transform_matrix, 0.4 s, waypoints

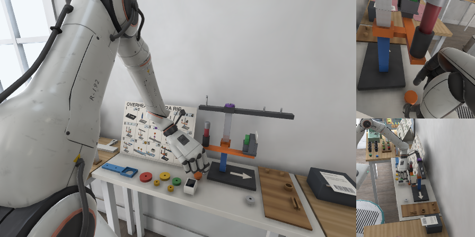R 584 110 61, 33 -6 -94, -16 -99 1, 30, tips 21 30 176, 21 102 178, 9 62 105, -14 57 94, -30 55 85. Camera 74 -211 481, 72 62 -31, 65 -76 1
matrix: 0.929 -0.162 0.332 0.584 -0.151 -0.987 -0.060 0.110 0.338 0.005 -0.941 0.061; gripper: 0.030; thumb: 0.021 0.030 0.176; index: 0.021 0.102 0.178; middle: 0.009 0.062 0.105; ring: -0.014 0.057 0.094; little: -0.030 0.055 0.085

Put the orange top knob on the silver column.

matrix: 0.929 -0.162 0.333 0.583 -0.152 -0.987 -0.056 0.106 0.338 0.001 -0.941 0.027; middle: 0.008 0.062 0.105
